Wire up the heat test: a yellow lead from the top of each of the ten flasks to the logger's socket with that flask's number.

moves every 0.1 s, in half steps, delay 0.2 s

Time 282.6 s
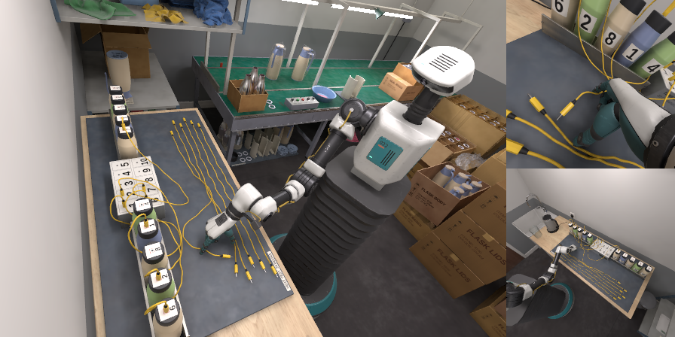C543 R512712364507598484410500457072t516487622i515604624m506544575r490541566l478539560e593681429

R517492517t500502501
R517490517
R511490511
R505492504
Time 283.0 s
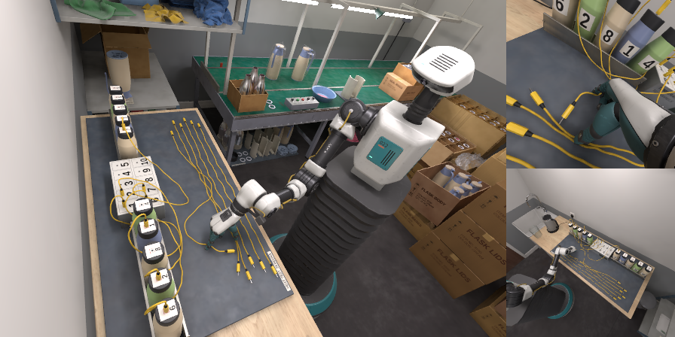C543 R515711368507598484410500457068t515490623i515601625m506544575r490541566l478539560e596684432

R503492499
R503494499
hold
hold
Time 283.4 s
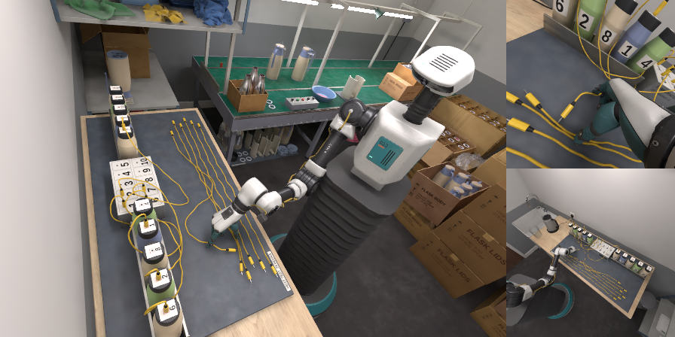C543 R516710369507598484410500457068t515490624i515601625m506544575r490541566l478539560e597684433

R492496510
R480496520
R474496524
R474496524
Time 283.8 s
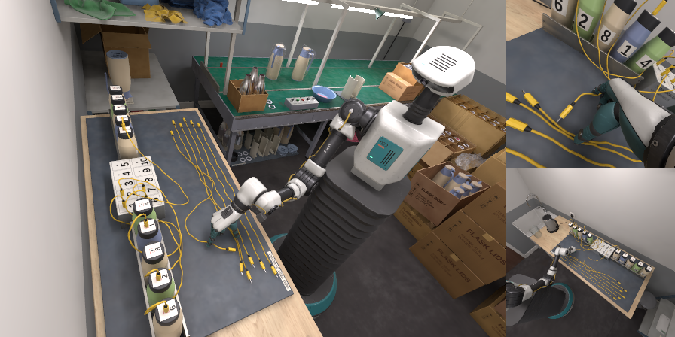C543 R515710370507599484410500457068t515490624i515601625m506544575r490541566l478539560e596684433

R473496526
R475496527
R476496525
R476496525
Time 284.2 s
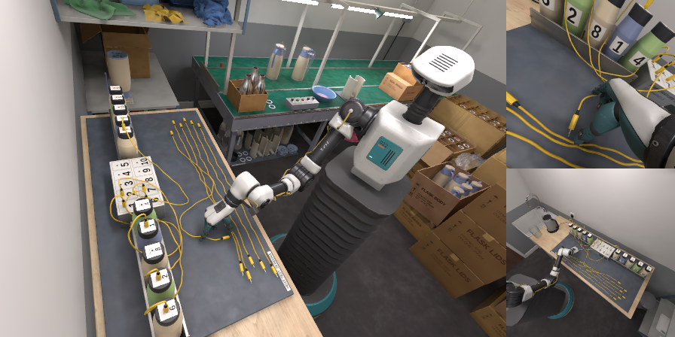C543 R509710376507598484410500457068t515490624i515601625m506544575r490541566l478539560e591684437

R476496523
R480496520
R489496513
hold
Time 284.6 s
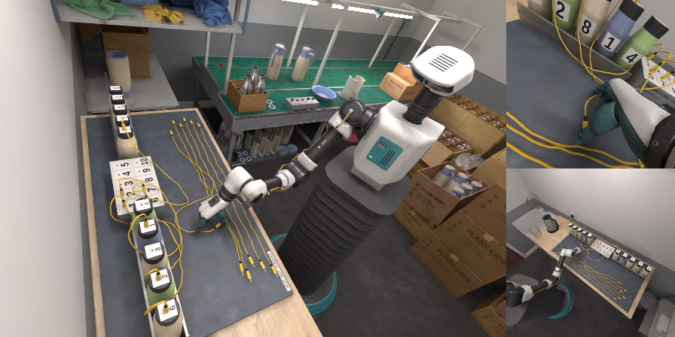C543 R503710381507598484410500457068t515490624i515601625m506544575r490541566l478539560e586683442

hold
hold
Ri507510497
Ri507508497
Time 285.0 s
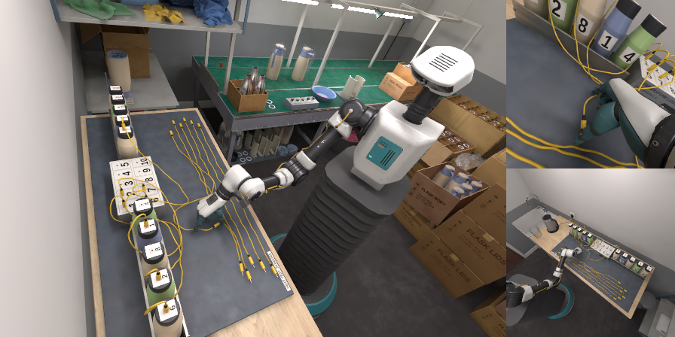C543 R502709382507598484410500457068t515490624i515601625m506544575r490541566l478539560e585683443

Ri506508497
Ri503510495
Ri502515492
Ri502515492
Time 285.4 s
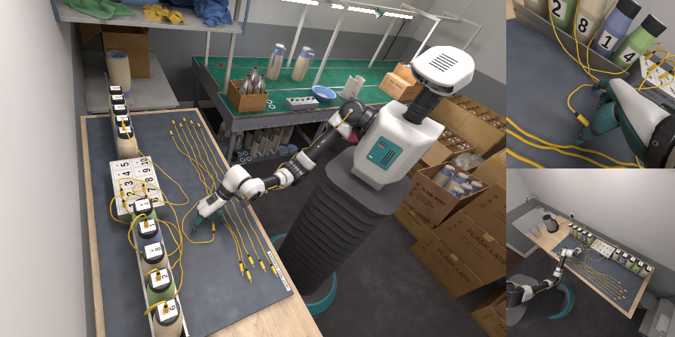C543 R502709382507598484410500457072t515490624i522610622m506544575r490541566l478539560e585683443

Ri501513492
hold
Ri500504497
hold
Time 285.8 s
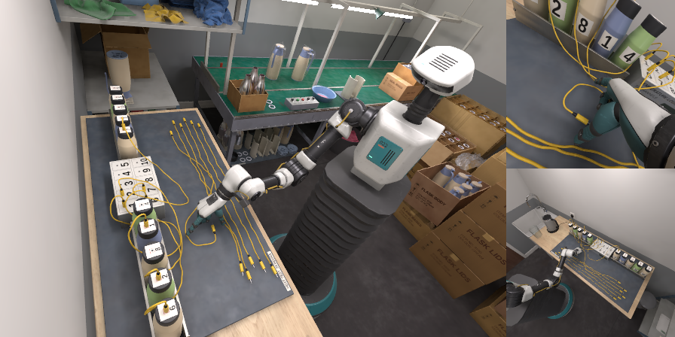C543 R502709382507598484410500457081t515490624i524628612m506544575r490541566l478539560e585683443

hold
R502486501498504499500t500511501i491465515
R504476501496506499500i491464515
R512474502496506499500t500512499
R520480503496506499500t500508495i498482496
